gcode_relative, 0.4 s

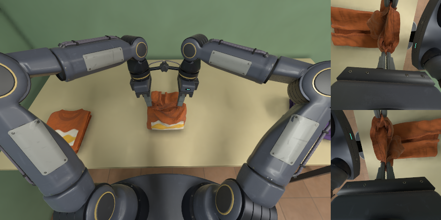R 421 -61 210, -18 14 -97, 98 1 -18, 4. L 420 66 209, -17 -14 -97, -98 0 18, 3. Base. Head 0 54. Camera 46 0 680, 58 0 -81, 0 -100 0

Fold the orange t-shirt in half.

T1 G91 G1 X52.1 Y0.1 Z-14.6 A-0.2 B3.1 C0.1 S0.0
T2 G91 G1 X51.2 Y0.3 Z-14.2 A0.0 B3.2 C-0.1 S5.9
